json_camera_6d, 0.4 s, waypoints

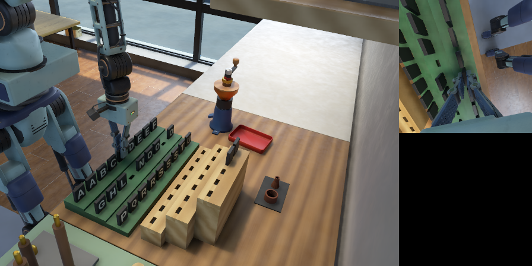R -240 52 1009, -8 81 58, -90 -31 30, 8. Base. Camera 714, 7 -81 -58
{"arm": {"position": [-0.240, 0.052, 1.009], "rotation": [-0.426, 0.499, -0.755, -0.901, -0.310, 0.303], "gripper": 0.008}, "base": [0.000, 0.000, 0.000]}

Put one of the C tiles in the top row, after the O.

{"arm": {"position": [-0.238, 0.031, 0.993], "rotation": [-0.419, 0.502, -0.756, -0.904, -0.307, 0.298], "gripper": 0.000}, "base": [-0.001, 0.001, 0.000]}
